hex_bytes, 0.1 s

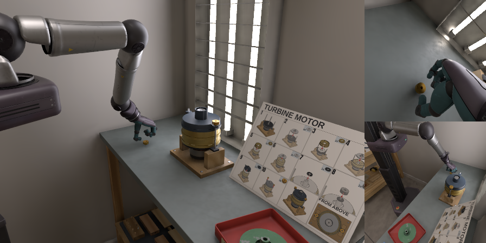R -172 547 1172, 0 100 0, 80 0 60, 26, tips 16 18 107, 16 75 108, 6 44 74, -10 40 66, -22 39 60. Base. Camera 572, 0 37 93, 100 1 0

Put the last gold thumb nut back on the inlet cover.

7FF806848800800800B94800800800800800800800800800800800800800800800800800800
